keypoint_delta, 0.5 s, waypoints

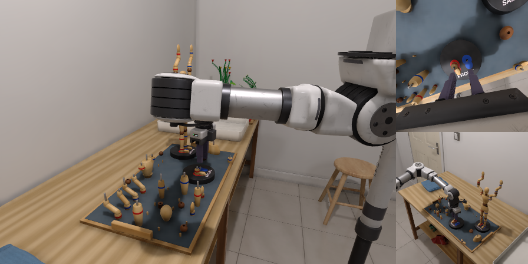R 21 391 810, -1 100 1, 48 0 88, 29. Base. Camera 486, 0 34 94, 100 -1 0

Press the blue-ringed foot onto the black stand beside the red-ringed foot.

R574505562480502524533500477 B499500500
